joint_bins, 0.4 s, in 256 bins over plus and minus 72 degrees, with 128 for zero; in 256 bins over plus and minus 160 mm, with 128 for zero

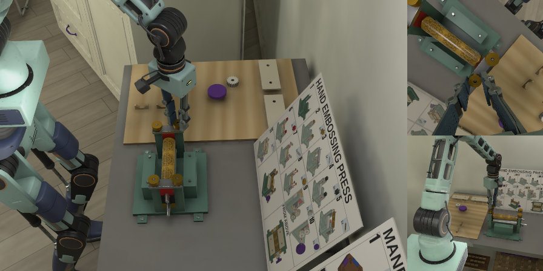R joints 3 28 -19 103 11 50 101, 494 -144 158, 0 0 -100, -79 61 -1, 25. Torso joints 420. Base. Camera 575 -966 1046, -1 65 -76, 100 -2 -3

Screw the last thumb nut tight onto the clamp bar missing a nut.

116 131 112 127 139 131 206 67 127 128 128 128
